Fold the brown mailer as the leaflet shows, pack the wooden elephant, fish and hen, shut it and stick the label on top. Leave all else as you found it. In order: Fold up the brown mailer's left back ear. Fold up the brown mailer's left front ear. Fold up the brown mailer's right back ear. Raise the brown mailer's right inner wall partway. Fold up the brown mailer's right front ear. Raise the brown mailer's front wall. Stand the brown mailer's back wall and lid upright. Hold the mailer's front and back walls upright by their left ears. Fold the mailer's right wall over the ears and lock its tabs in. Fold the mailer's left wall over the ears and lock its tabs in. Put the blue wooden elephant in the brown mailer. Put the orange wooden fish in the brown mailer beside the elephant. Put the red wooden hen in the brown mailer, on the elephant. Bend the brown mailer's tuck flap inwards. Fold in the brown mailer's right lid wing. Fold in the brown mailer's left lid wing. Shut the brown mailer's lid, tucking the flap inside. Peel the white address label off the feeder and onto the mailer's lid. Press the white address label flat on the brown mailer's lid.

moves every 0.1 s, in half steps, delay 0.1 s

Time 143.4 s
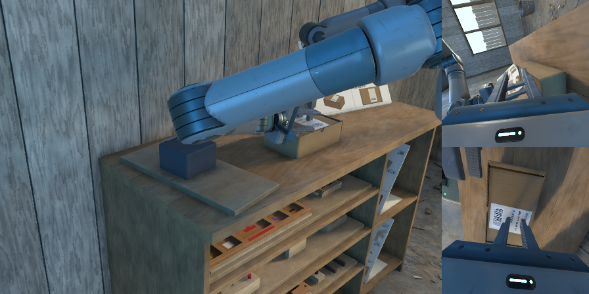C524 R574626593500600501432500574040e656535604 L574616559573524564475596492040e493570442

R515518486
R509534494
R505536497
R504526499
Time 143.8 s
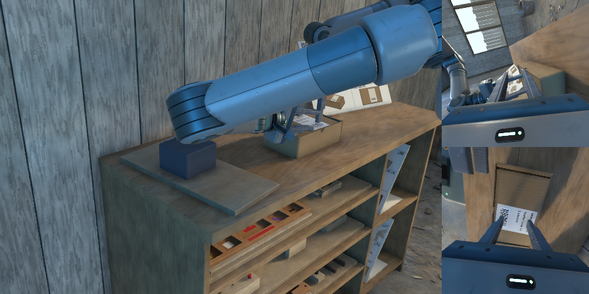C524 R576627590500600501432500574065e657536604 L573615558573524564475596492040e493570441

hold
hold
hold
R503514497
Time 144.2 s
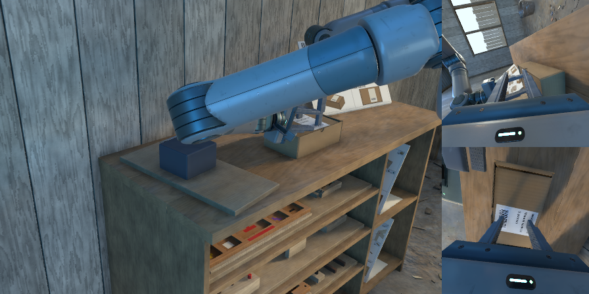C524 R576628590499600502432498574065e657537604 L573615558573524564475596492040e493570441

Re491504496
hold
hold
R508472500 L480488486506510507518
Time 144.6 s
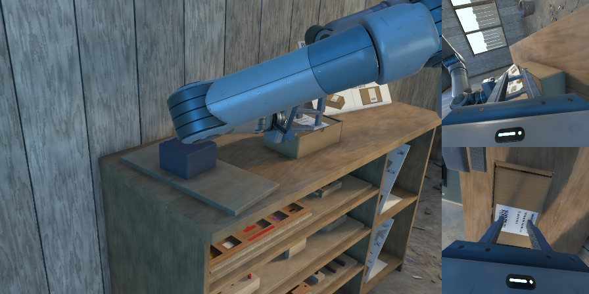C524 R576628590499600502432498574064e657536604 L573615558573524564475597492040e493570441

R516434507495502497516 L461474472511522512535
R536406523497510497500 L444464461516530517500e482456486
R560400538498518498516 L442458454519534518518
R581412549500526500500e583446522 L444458453519534518500
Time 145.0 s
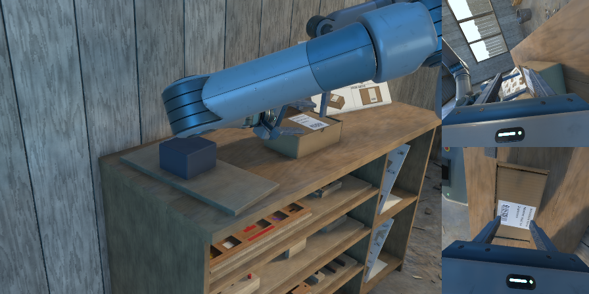C524 R580617593500600501436500577097e663530606 L565611553579525555467594503093e491564438

R591422559500530500516e591454520 L442458454519534518517
R595428565498530500500e598454517 L441458456519534520500
R597432566498530498515 L438460455519536520518
R597430566500530498500 L438458455519536520500
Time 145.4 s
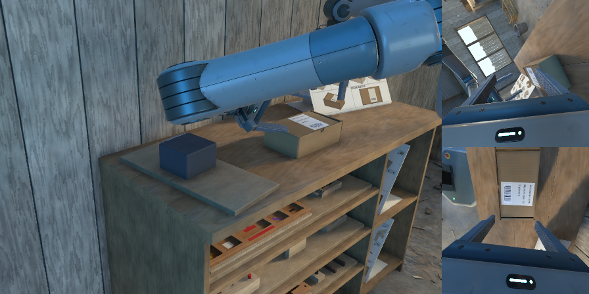C524 R593607602499600500447499585126e675524609 L557605547585528544460590518124e489559437

R594434561500530498500 L443460456519534518500
R569452544500522500500 L458472467513524513500
hold
hold
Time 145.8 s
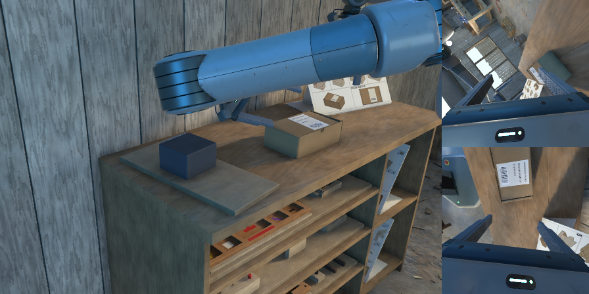C524 R606597611500600500460500592128e690518610 L548600540588533533456584533128e488554436

hold
hold
hold
L504496499
hold
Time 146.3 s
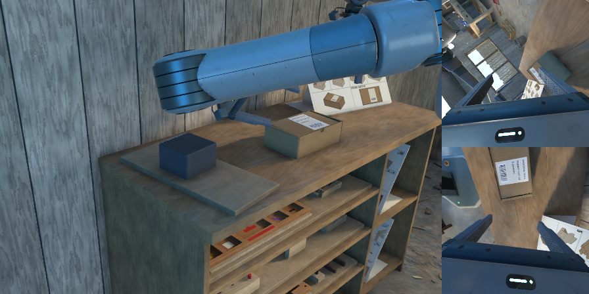C524 R607597612500600500462500592128e692518610 L547599540589533532457583534128e488554436

hold
hold
hold
hold
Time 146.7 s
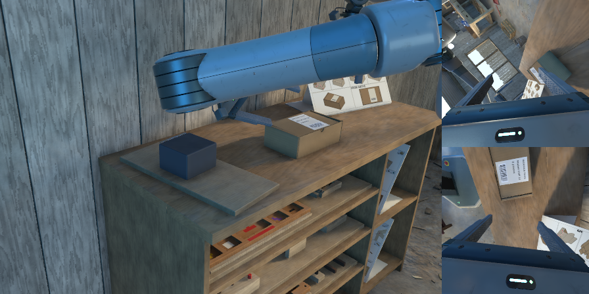C524 R607597612500600500461500592128e692518610 L547599540589533532456583534128e488554436

hold
hold
hold
hold
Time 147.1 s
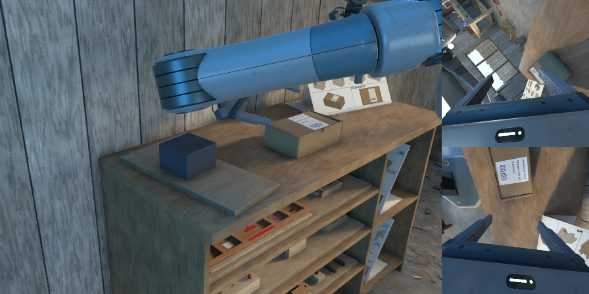C524 R607597612500600500461500592128e692518610 L547599540589533532456583534128e488554436

hold
hold
hold
hold
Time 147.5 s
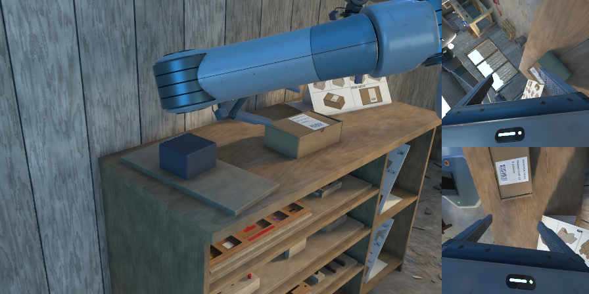C524 R607597612500600500461500592128e692518610 L547599540589533532456583534128e488554436

done
